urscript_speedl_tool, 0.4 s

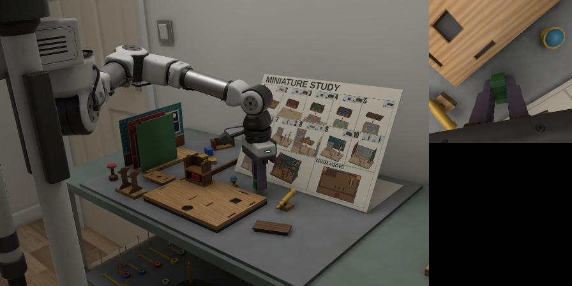R 83 504 1107, 0 100 0, -32 0 95, 17. Base. Camera 543, -2 33 94, 100 7 0

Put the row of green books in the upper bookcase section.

speedl(in_tool([-0.019, -0.002, 0.021, 0.00, 0.01, 0.10]), a=5)
rq_move(255)
set_base([0.000, 0.000, 0.000])
